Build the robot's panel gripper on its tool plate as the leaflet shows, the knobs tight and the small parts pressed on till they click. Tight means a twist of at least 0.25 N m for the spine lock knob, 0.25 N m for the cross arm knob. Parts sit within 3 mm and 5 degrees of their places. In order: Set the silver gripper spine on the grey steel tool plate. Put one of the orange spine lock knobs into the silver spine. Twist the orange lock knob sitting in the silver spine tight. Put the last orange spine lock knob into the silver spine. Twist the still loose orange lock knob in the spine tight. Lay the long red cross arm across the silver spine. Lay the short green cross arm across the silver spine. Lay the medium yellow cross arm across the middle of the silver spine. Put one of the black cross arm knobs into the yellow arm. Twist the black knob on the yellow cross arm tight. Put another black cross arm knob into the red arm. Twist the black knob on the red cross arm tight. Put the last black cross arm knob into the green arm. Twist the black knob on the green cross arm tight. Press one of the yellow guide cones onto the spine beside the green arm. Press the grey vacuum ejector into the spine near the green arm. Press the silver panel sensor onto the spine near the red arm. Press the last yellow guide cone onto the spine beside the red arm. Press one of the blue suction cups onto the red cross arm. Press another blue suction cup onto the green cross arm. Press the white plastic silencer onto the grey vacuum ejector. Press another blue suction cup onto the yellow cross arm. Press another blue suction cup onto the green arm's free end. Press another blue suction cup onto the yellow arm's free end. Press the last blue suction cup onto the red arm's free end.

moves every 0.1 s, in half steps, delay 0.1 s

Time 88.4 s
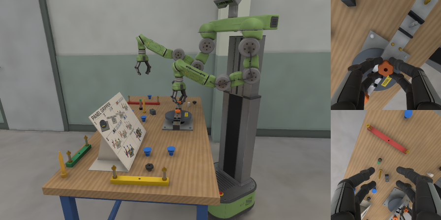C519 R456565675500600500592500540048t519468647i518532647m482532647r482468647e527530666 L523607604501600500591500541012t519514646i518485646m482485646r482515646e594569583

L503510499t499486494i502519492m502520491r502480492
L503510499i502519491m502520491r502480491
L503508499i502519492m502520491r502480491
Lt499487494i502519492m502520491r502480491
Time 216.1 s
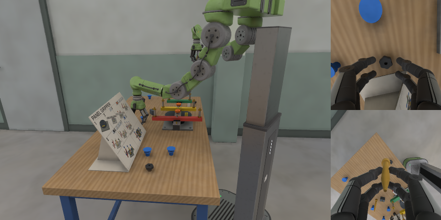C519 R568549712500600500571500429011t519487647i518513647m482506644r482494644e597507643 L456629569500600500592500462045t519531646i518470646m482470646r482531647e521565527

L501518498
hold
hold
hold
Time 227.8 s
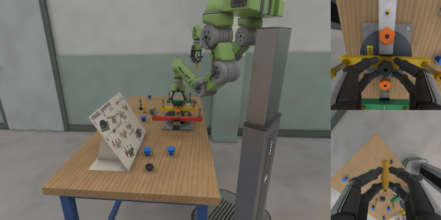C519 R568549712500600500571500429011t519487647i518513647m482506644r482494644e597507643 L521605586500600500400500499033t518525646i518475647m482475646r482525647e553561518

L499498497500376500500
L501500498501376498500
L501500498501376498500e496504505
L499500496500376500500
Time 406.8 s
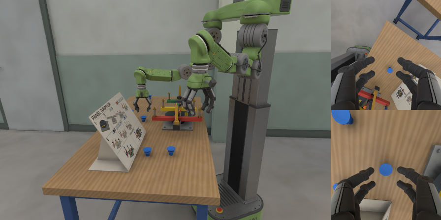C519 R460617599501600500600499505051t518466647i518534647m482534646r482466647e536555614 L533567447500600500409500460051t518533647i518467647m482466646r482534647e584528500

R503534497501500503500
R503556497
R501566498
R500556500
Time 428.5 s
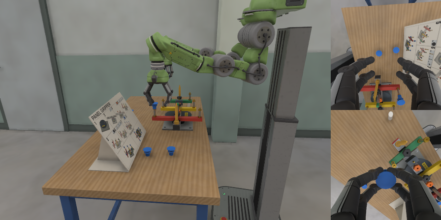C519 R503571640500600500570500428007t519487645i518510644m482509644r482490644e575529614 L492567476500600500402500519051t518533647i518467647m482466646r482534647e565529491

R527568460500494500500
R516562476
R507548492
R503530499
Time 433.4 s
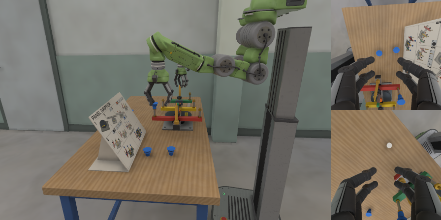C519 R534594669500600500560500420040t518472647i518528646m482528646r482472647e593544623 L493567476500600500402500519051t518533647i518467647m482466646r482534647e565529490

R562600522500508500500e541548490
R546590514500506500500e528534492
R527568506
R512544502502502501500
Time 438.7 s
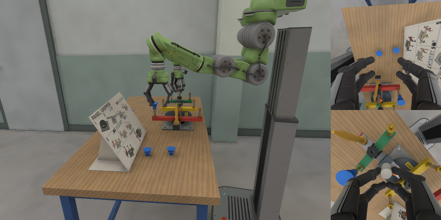C519 R522591614501600501562500422019t518484647i518519647m482508644r482493643e595547601 L493567476500600500402500519051t518533647i518467647m482466646r482534647e565529491

R502526501m500503501r500497501
Rt500505498i500493498m500503501r500496501
Ri500494498m500504501
Rt500504499r500497501
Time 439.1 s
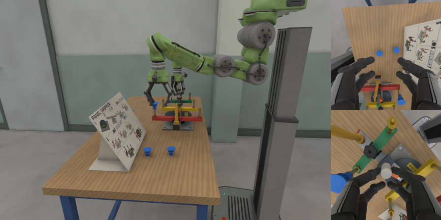C519 R521594614500600500563500422020t518483647i518519647m482511645r482491644e595550601 L493567476500600500402500519051t518533647i518467647m482466646r482534647e565529490

Rt500505498i500492497m500501500r500499500
Rt500507497i500489496m500497499r500502499
Rr500504499
R504500501t500509497i500488496m500495498r500505498
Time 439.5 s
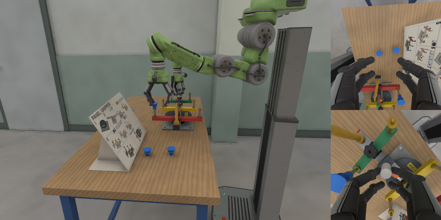C519 R521594614500600500563500422019t518483647i518519647m482512645r482490644e595550601 L493567476500600500402500519051t518533647i518467647m482466646r482534647e565529490

R503500503t500510497i500486495m500495498r500505498
hold
Rt500509497i500487496m500498500r500502500
Rt500508497i500488496m500500501r500500501
Rt500507498i500490497m500502501r500498501
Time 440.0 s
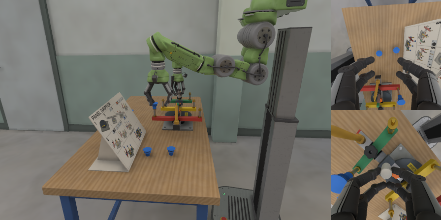C519 R522594615500600500562500422019t518484647i518519647m482508643r482494643e595550601 L493567476500600500402500519051t518533647i518467647m482466646r482534647e565529490

R502502501t500509497i500486495m500498499r500503499
R502506501t500513495i500481493m500493496r500507496
R502508501498500499500
R502510501m500493497
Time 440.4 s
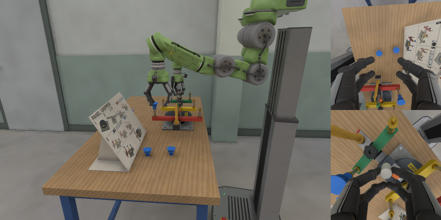C519 R521595615500600500563500422018t518484647i518518647m482507643r482495643e595550601 L493567476500600500402500519051t518533647i518467647m482466646r482534647e565529490

R502512501r500506498
R502512501499500502500
R502510501
R504510501
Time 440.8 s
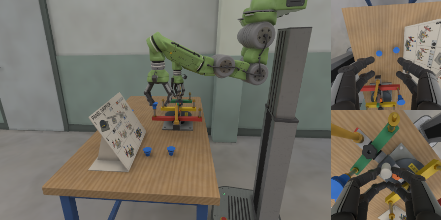C519 R521598615500600499562499422018t518484647i518518647m482507643r482495643e596552601 L493567476500600500402500519051t518533647i518467647m482466646r482534647e565529490

R502510501
R502510501
R502512501i500483494m500495498r500505498
R504514501
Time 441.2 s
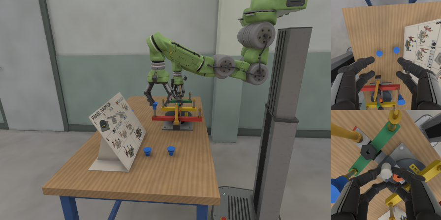C519 R521600615500600499562500422018t518484647i518518647m482507643r482495643e596553601 L493567476500600500402500519051t518533647i518467647m482466646r482534647e565529490

R504514501
Ri500481493m500494497r500506497
hold
hold
R504506501t500507498i500489497m500496499r500504499 L496510505500506500500
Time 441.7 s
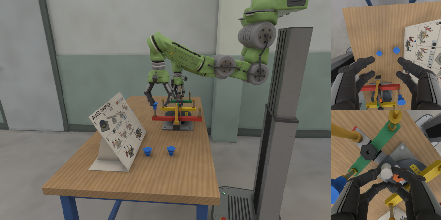C519 R521600615500600500562500422018t518485647i518518646m482507643r482495643e595553601 L493567476500600500402500519051t518533647i518467647m482466646r482534647e565529490

R504498501t500501500i500499500m500499500r500501500 L490526505498514499500
R502498501t500499500i500501500m500501500r500499500 L479554508498528499500
R502496501t500499500i500501500m500502500r500498500 L471578512499540502500
R504484499t500498500i500501500m500502500r500498500 L466600516501550503500
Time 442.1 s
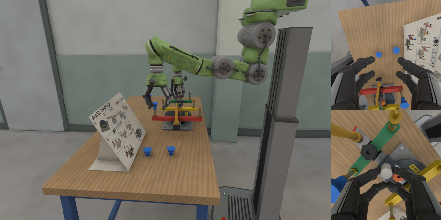C519 R521600615500600499563499422021t518483647i518521647m482508644r482494644e595553601 L490575477501600500405501532051t518533647i518467647m482466646r482534647e562535491

R504466501t500497500i500502500m500503500r500497500 L462612520501558503500
R507440504t500492499i500508499m500511501r500487501 L460618521499560502500
R510422514500498500500t500499500i500502500m500506502r500491502 L462618522499558504500
R525416539500494500500t500495500i500505500m500511502r500487502 L466610521501550504500
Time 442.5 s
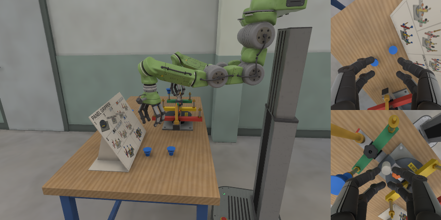C519 R521594615500600499563500422027t518480647i518523647m482512644r482490644e595550601 L482595480501600500422501562051t518534647i518466647m482466646r482534647e558542492

R541424569501490498500t500492500i500508500m500513502r500486502 L473596519501540504500
R556438595501488498500t500488500i500511500m500516501r500484501 L483568514501528504500
R566452611501488498500i500508500r500487501e523466534 L493544508499516504500
R572466619501488498500i500503500e520482536 L499520504
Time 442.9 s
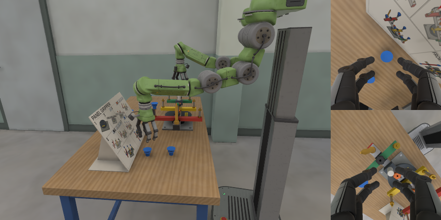C519 R530577630499600500568500426048t518469647i518533647m482529646r482472646e600538606 L476615484501600500445500583051t518534647i518466647m482466646r482534647e552548493

R573476621501486498500m500504500e516488536
R575486622501488498500e515490540
R576494618501490498500e515494540
R581494616501490498500e516494543
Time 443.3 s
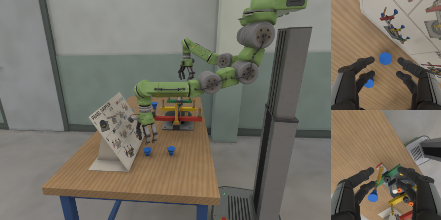C519 R542573651499600499573500432052t518466647i518534647m482534646r482466647e603537612 L476617484500600500446500584051t518534647i518466647m482466646r482534647e552548493

R584490614501490498500
R587482611503490499500
R588480607503490499500e515482547
R583476597502490501500e514484550
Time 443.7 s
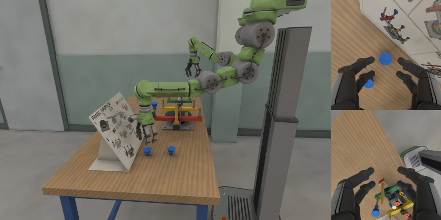C519 R561570677500600499578499438052t518466647i518534647m482534646r482466647e608533623 L476617484500600500445500584051t518534647i518466647m482466646r482534647e552548493

R572478585502490501500e511480545 Le497500501
R552484560503492499500
R535490536
R518494516
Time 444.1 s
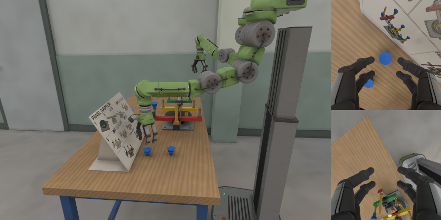C519 R573567692500600499582500443052t518466647i518534647m482534646r482466647e610530630 L476617484500600500445500584051t518534647i518466647m482466646r482534647e552549493

hold
hold
hold
hold
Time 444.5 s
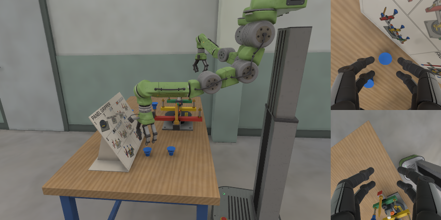C519 R575566694500600499582499443052t518466647i518534647m482534646r482466647e610529631 L476617484500600500445500584051t518534647i518466647m482466646r482534647e552549493

hold
R501500498
R501500496
hold
hold
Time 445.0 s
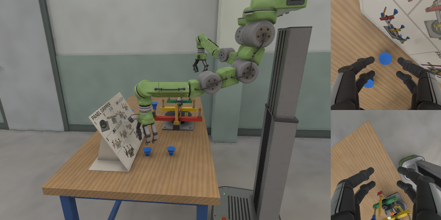C519 R575567694500600500582499443052t518466647i518534647m482534646r482466647e610529631 L476617484500600500445500584051t518534647i518466647m482466646r482534647e552549493

hold
L503516499
L503534497502500501500
L504556495
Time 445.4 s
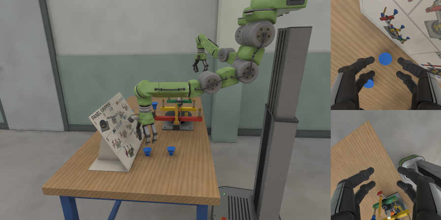C519 R575567694500600500582499443052t518466647i518534647m482534646r482466647e610529631 L476619484500600500446500584051t518534647i518466647m482466646r482534647e552550493

L501568496
L501560498500502500500
L501538498
L503516499
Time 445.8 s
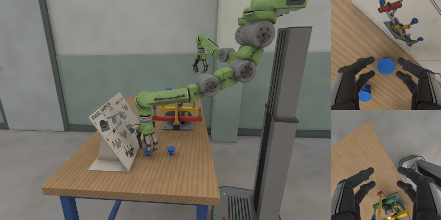C519 R575567694500600500582499443052t518466647i518534647m482534646r482466647e610529631 L476631484501600500446500584051t518534647i518466647m482466646r482534647e551552492

hold
hold
hold
Lt500497500i500503500m500502500r500497500
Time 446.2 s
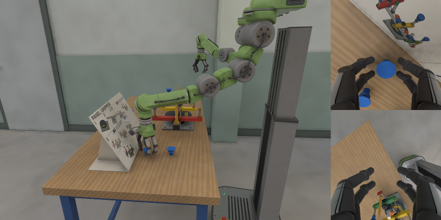C519 R575567694500600500582499443052t518466647i518534647m482534646r482466647e610529631 L476633484500600500446500584051t518534647i518466647m482466646r482534647e551552492

Lt500491500i500509500m500508500r500491500
Lt500488500i500512500m500512500r500488500
Lt500488500i500512500m500512500r500488500
Lt500488500i500512500m500512500r500487500
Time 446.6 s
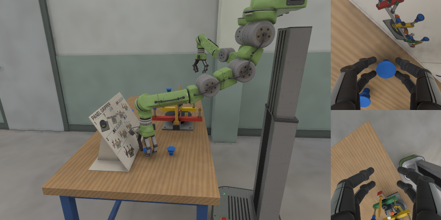C519 R575567694500600500582499443052t518466647i518534647m482534646r482466647e610529631 L476633484500600500446500584033t518524647i518475647m482474646r482525647e551552492

Lt500494500i500505500m500510500r500494500
Lt500495500i500506500m500505500r500494500
Li500504500m500505500
Lt500492497i500510496m500508497r500489496
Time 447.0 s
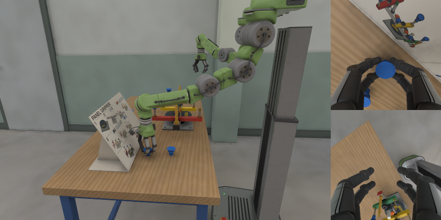C519 R575567694500600500582499443052t518466647i518534647m482534646r482466647e610529631 L476633484500600500446500584016t518516647i518483647m482483647r482516647e551552492

Lt500487494i500518492m500517492r500482492
Lm500517492
Lt500492497i500511496m500513495r500488495
Lt500497499i500505498m500506498r500494498
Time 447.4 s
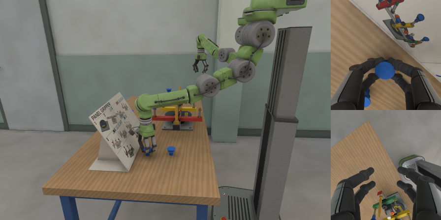C519 R575567694500600500582499443052t518466647i518534647m482534646r482466647e610529631 L476633484500600500446500584006t518511645i518489644m482487645r482511645e551552492

Li500505499
Lt500497499i500504499m500506498r500495498
L503496499m500506498
L503486499i500504499m500505499r500495499
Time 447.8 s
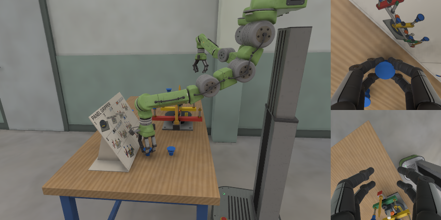C519 R575567694500600500582499443052t518466647i518534647m482534646r482466647e610529631 L476633484500600500446500584007t519512645i518489645m482486645r482512645e551552492

L502468501r500496499
L506442508t500497499i500503499
L512420521500504500500
L526406546500508500500
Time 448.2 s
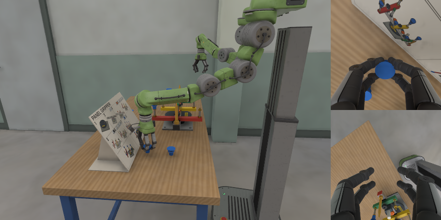C519 R575567694500600500582499443052t518466647i518534647m482534646r482466647e610529631 L476627484500600500446500584007t519512646i518488645m482486646r482512646e552552493

L539404571500512500500m500506498r500495498
L547412590501516498500i500504499
L551420600501518498500t499497499
L551428606499520497500
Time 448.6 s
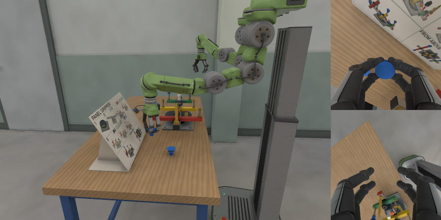C519 R575567694500600500582499443052t518466647i518534647m482534646r482466647e610529631 L482608497498600500453499588007t519512646i518488645m482486646r482512646e561549498

L550432608499522496500
L546432607501524496500
L546432607501528496500i500503500r500496499
L554438607501528498500
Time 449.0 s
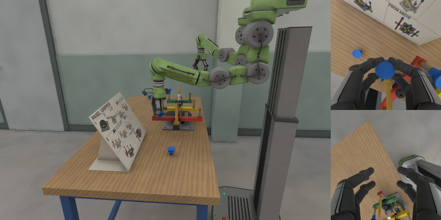C519 R575567694500600500582499443052t518466647i518534647m482534646r482466647e610529631 L492593519499600500467500594007t518512646i518489645m482486646r482512645e568545505

L565444606501524498500
L578456604501518498500i501502499m501505498
L588464599501510498500t500497499m501504498r501497499e536496526
L595472597501506496500t500498499i501501499e536504524
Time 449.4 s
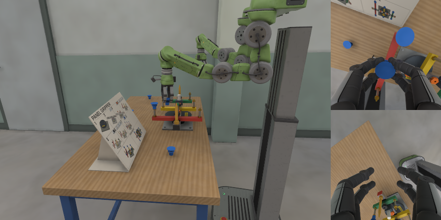C519 R575567694500600500582499443052t518466647i518534647m482534646r482466647e610529631 L507581543499600499484500599007t518512646i518489645m482486646r482512646e576540513

L596476595i501501500e532504525
L596478595t500497499i501502500m501505499r501496499
L597484593t500496499i501504500m501507498r501495499
L595490591t500495499i501505499r501494498
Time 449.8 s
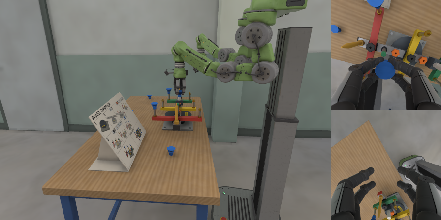C519 R575567694500600500582499443052t518466647i518534647m482534646r482466647e610529631 L524577561499600500485500599008t519512646i518488645m482486645r482512646e582540517

L593500586i501504499r501494498
L580512573503498499500t499497498i501502499m501505498r501496498
L566524558t499498499i501501500m501503499r501498499
L542536534t499499499i501500500m501502499r501499500
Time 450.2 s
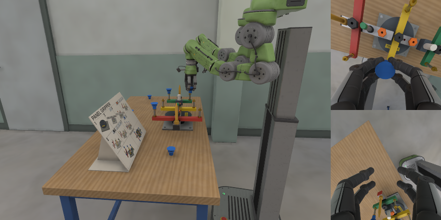C519 R575567694500600500582499443052t518466647i518534647m482534646r482466647e610529631 L542577579500600500485500599007t519512646i518488645m482486646r482512646e587541522

L522544515m501503499r501499500e508526502
L510538503t500498499i501500500m501504499r501498500
L504526499i501500500m501504499r501498499
L503512499i501500500m501504499r501498499
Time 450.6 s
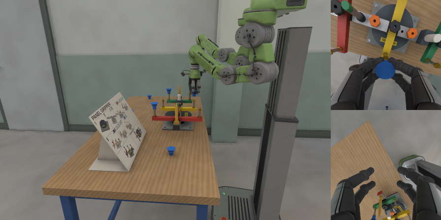C519 R575567694500600500582499443052t518466647i518534647m482534646r482466647e610529631 L547585584500600500484500599008t518513646i518488645m482486646r482512646e589548523

Li501500500r501498499
hold
Lt500497499i501501500m501504498r501497499
Li501501500m501504498r501497499
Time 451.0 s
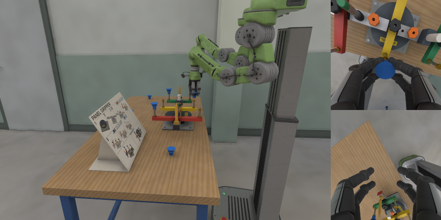C519 R575567694500600500582499443052t518466647i518534647m482534646r482466647e610529631 L547586584500600501485499599008t519512646i518488645m482486646r482512646e589548523

Li501501500m501505498r501497499
L500498494i501502500m501505498r501497499
Li501502500m501505499r501497499
Li501502500m501505499r501497499
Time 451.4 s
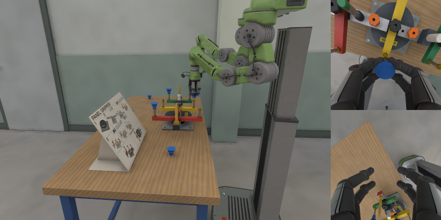C519 R575567694500600500582499443052t518466647i518534647m482534646r482466647e610529631 L547586584500600501484499599008t519512646i518488645m482486645r482512646e589548523

Li501502500m501505499r501497499
Li501501500m501504498r501497499
hold
L501502496i501500500m501504498r501498499
L499506496i501500500m501504499r501498500
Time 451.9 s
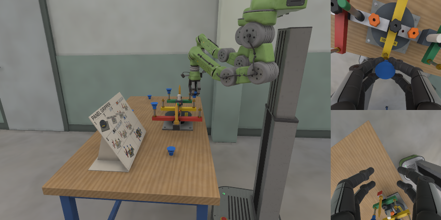C519 R575567694500600500582499443052t518466647i518534647m482534646r482466647e610529631 L547586584500600501485499599008t519512646i518488645m482486645r482512646e589548523

L499510496497500501500i501501500m501504499r501498500e499498504
L501510498t499497499i501501500m501504499r501497500e499496502
L503510499500500500500i501501500m501505498r501497499e499500502
L501512496i501501500m501504498r501497499e500506500
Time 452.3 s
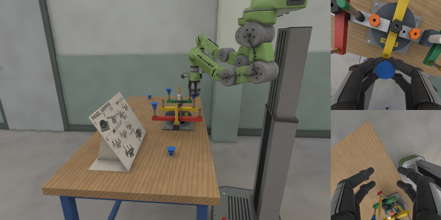C519 R575567694500600500582499443052t518466647i518534647m482534646r482466647e610529631 L547588584500600499485501599008t519512646i518488645m482486646r482512646e589548523

L501510496t500498499i501501500m501504498r501498499e500506500
L501510498i501501500m501504498r501498499e500504500
L501512496i501501500m501504499r501498499e501504498
L503512497t500497499i501501500m501504499r501498499
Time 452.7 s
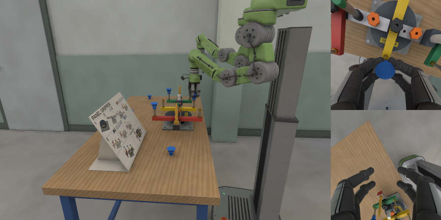C519 R575567694500600500582499443052t518466647i518534647m482534646r482466647e610529631 L547591584500600500484500599008t518512646i518488645m482486645r482512646e589549522

L501510496i501502500m501505499r501497499
L501514496t499496498i501503499m501506498r501496499
L501514496t499495498i501504499m501507498r501494499
Lt499494498i501504499m501508498r501494498
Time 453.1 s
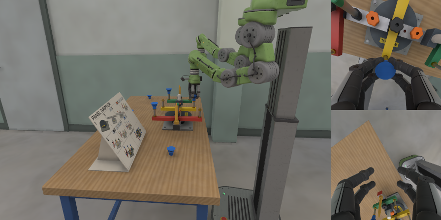C519 R575567694500600500582500443052t518466647i518534647m482534646r482466647e610529631 L547592584500600500485500599007t518512646i518489645m482486645r482512645e589550522

Lt500493497i501506498m501510497r501491497
Li501507498m501510497r501491497
Li501506498m501509497r501492497
L501508496t500497499i501503499m501505499r501496499
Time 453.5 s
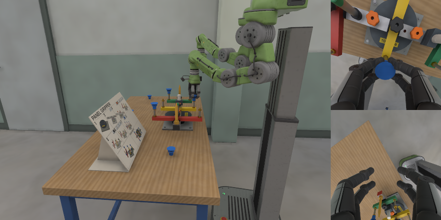C519 R575567694500600500582499443052t518466647i518534647m482534646r482466647e610529631 L547592584500600500485500599006t519511645i518489645m482486645r482511645e589550522

L501502496t500501500i500500501m500500501r500501500
L501498498t500501500i500499500m500499500
Lt500502500i500498500m500498500r500502500
Lt500502500i500497500m500498500r500502500
L503498497t499504500i500496500m500497500r500504500
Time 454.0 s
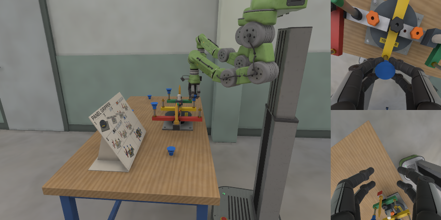C519 R575567694500600500582499443052t518466647i518534647m482534646r482466647e610529631 L547592584500600500485501599009t519513646i518488645m482485645r482513645e589549523

L503496497t500511501i500488501m500489501r500512501
L501494496t500515501i500480501m500480501r500518501
L501484498i500484501m500485501r500514501
L501472498t500507500i500491501m500493501
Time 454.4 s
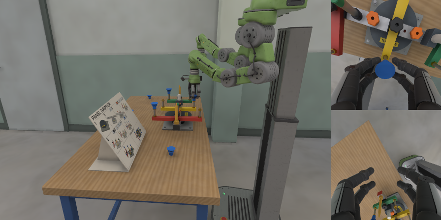C519 R575567694500600500582499443052t518466647i518534647m482534646r482466647e610529631 L547591584500600500485500599030t518523646i518478646m482476646r482523646e589549522

L498456493t500503500
L490442484500496500500
L469440465500492500500t500504500i500498500m500498500r500504500
L445450441500486500500e481470488
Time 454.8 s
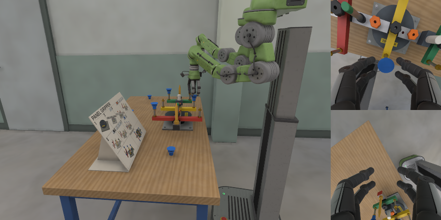C519 R575567694500600500582499443052t518466647i518534647m482534646r482466647e610529631 L546583583500600500484500599046t519531647i518468646m482468647r482530646e588544522

L423470417500480500500e476488482
L411484403500476500500e472496476
L409494394498474499500i500499500e470498476
L411498390497472501500e470498474
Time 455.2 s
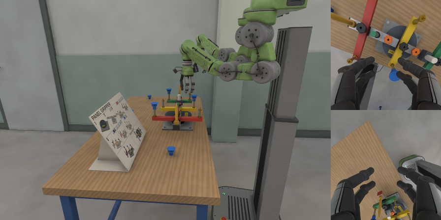C519 R575567694500600500582499443052t518466647i518534647m482534646r482466647e610529631 L529576565500600500469500595051t519534647i518467646m482466647r482534646e583540517

L421500383497472501500
L432498376499472502500
L449502369499470502500
L463512365497468501500
